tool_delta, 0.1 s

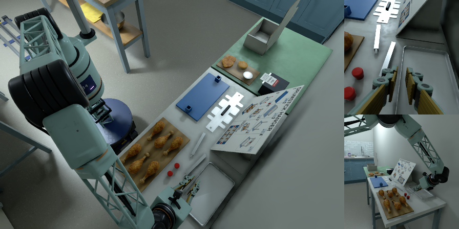R 89 902 134, 49 68 55, 74 0 -67, 20. Base. Camera 956, 0 88 47, 100 1 0

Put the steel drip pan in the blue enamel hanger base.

R493500518500500500500 B500500500
